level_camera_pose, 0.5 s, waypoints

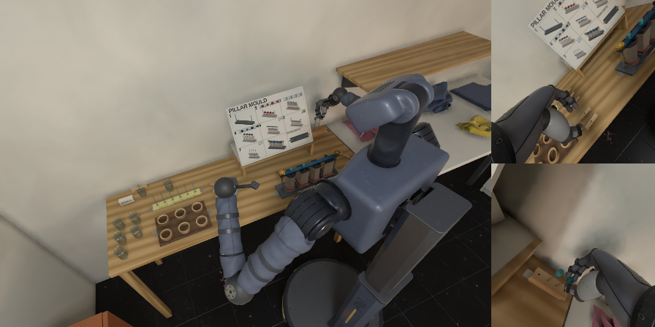R 356 955 1253, 0 100 0, -41 0 91, 8, tips 15 33 125, 24 56 126, 6 56 126, -10 40 66, -21 39 60. L -117 880 652, 0 100 0, 7 0 -100, 31, tips 16 -24 124, 24 -70 125, 7 -70 125, -10 -40 66, -22 -39 59. Base. Camera 1097, -6 72 69, 100 8 0
R589739563500600500459500591008t500500500i500500500m500500500r500500500l500500500 L471720413500600500507500400031t500500500i500500500m500500500r500500500l500500500 B500500500

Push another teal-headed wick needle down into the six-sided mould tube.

R589732563500600500459500591000t501507498i500499499m500497498r500500495l501501495 Lr500500499
